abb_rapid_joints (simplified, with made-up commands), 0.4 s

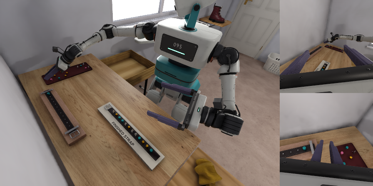R joints 49 73 -55 83 35 -50 -119, 601 -631 101, 64 -45 -62, -58 -82 0, 23. L joints 32 28 -3 102 -72 78 -28, 489 99 303, 16 -98 -7, -93 -17 33, 128. Torso joints 279. Base. Camera 862 252 692, -62 -39 -68, -60 80 8
T_ROB_R: MoveAbsJ [48.5,72.7,-55.1,82.9,35.5,-49.9,-118.5], v10, fine, tool0;
T_ROB_R: g_MoveTo 23.0;
T_ROB_L: MoveAbsJ [31.6,28.1,-3.0,102.0,-72.1,77.6,-28.1], v10, fine, tool0;
T_ROB_L: g_MoveTo 128.0;
Set_torso [278.5];
Set_base [0.0,0.0,0.0];

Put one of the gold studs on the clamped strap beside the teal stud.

T_ROB_R: MoveAbsJ [41.2,80.6,-55.8,80.4,34.6,-44.0,-109.4], v300, fine, tool0;
